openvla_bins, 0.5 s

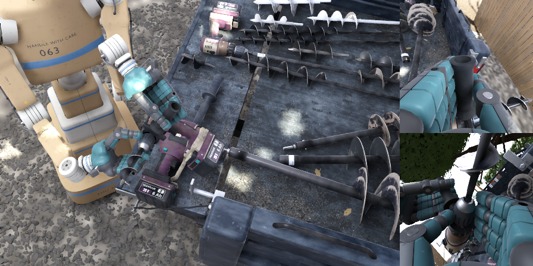R -196 42 1454, 92 -33 -22, 39 86 35, 40, tips 0 -37 179, 43 29 183, 14 29 183, -14 29 183, -43 29 183. L -108 -52 1379, 61 79 7, -53 47 -71, 22, tips 0 21 194, 43 -27 197, 14 -27 197, -14 -27 197, -43 -27 197. Camera 1581, 2 -51 -86

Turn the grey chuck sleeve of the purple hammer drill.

130 131 129 115 160 95 32 128 122 131 128 130 129 128 129 129 128 130 129 128 130 129 128 128 128 128 128 128 12 128 128 127 128 128 128 128 128 128 128 128 128 128 128 128
